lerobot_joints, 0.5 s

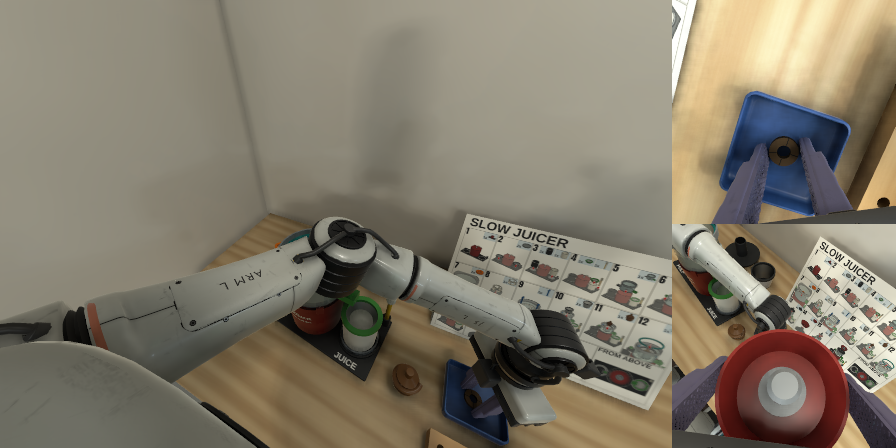R joints 96 97 -43 136 -54 90 -170, 296 -275 409, 44 36 -82, 64 -77 0, 123. L joints 78 -17 -106 62 -94 73 20, 400 -147 17, 0 0 -100, -88 -48 0, 36. Torso joints 364. Base. Camera 147 39 584, 70 35 -62, 45 -89 0
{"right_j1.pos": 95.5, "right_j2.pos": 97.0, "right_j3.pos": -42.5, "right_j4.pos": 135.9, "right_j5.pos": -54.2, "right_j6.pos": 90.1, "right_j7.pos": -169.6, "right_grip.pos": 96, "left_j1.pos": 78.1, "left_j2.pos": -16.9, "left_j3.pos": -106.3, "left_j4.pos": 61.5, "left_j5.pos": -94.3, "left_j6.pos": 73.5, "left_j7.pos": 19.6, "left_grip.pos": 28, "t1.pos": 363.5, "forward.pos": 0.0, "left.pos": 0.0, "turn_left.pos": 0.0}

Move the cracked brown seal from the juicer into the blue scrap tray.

{"right_j1.pos": 95.6, "right_j2.pos": 97.0, "right_j3.pos": -42.5, "right_j4.pos": 135.9, "right_j5.pos": -54.2, "right_j6.pos": 90.1, "right_j7.pos": -169.6, "right_grip.pos": 88, "left_j1.pos": 79.7, "left_j2.pos": -16.4, "left_j3.pos": -105.3, "left_j4.pos": 63.1, "left_j5.pos": -93.6, "left_j6.pos": 74.7, "left_j7.pos": 20.2, "left_grip.pos": 32, "t1.pos": 363.6, "forward.pos": -0.1, "left.pos": 0.0, "turn_left.pos": 0.0}
